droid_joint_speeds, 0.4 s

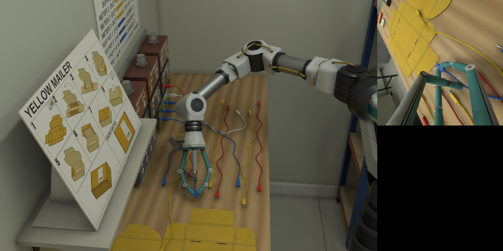R joints 98 63 -108 91 -55 52 -65, 604 -184 39, 15 59 -79, -20 -76 -61, 35, tips 0 53 155, 10 1 197, -9 -1 196. Torso joints 258. Base. Camera 891 946 1038, -20 -82 -53, -97 25 -3

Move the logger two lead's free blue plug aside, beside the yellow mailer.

[-0.03, -0.01, -0.03, -0.01, 0.02, -0.05, -0.05, 0.79, 0.000, 0.000, 0.000, 0.000, 0.000, 0.000, 0.000, 0.000, 0.000, 0.000, 0.000, 0.000, 0.000]
